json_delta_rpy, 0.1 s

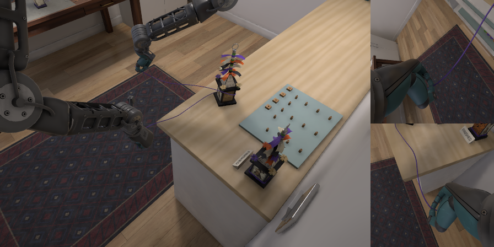R 105 -159 852, -55 -19 -81, 62 55 -55, 0, tips 18 37 106, 19 50 107, 7 45 63, -11 43 55. L -192 88 872, -21 -48 -85, 29 -86 42, 0, tips 17 -39 105, 20 -48 106, 7 -45 63, -10 -43 56. Base. Camera 603 -383 1612, -44 44 -79, 70 72 1

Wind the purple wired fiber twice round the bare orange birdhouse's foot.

{"right": {"position": {"x": 2.3, "y": -0.3, "z": 2.1}}, "left": {"position": {"x": -3.7, "y": 4.7, "z": -0.1}, "rotation": {"roll": 0.1, "pitch": 0.2, "yaw": -0.5}}}
